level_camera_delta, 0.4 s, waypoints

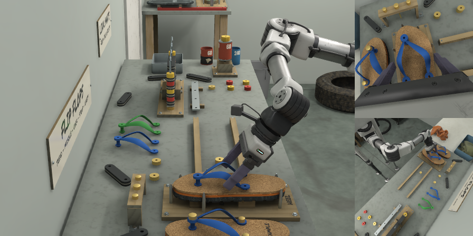R 120 626 1178, -62 79 1, 2 0 100, 100. Camera 711, 0 38 93, 100 0 0

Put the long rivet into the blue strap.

R500461500
